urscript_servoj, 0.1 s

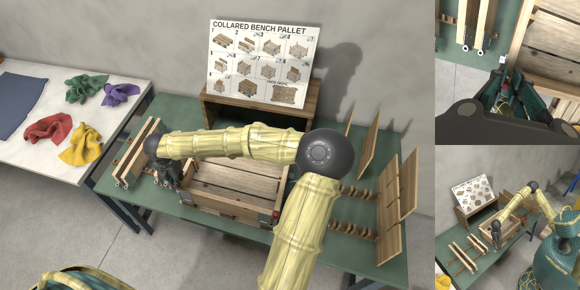R joints 127 16 69 113 -63 -70 94, 572 120 204, 7 0 -100, -13 -99 -1, 14. Torso joints 459. Base. Camera 139 -233 1062, 57 22 -79, 22 -97 -11
servoj([2.2154, 0.2791, 1.2104, 1.9751, -1.1038, -1.2160, 1.6356])
rq_move(224)
set_torso([0.459])
set_base([0.000, 0.000, 0.0000])

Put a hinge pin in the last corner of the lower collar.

servoj([2.2069, 0.2765, 1.2047, 1.9795, -1.1152, -1.2085, 1.6419])
rq_move(232)
set_base([0.000, 0.000, -0.0003])
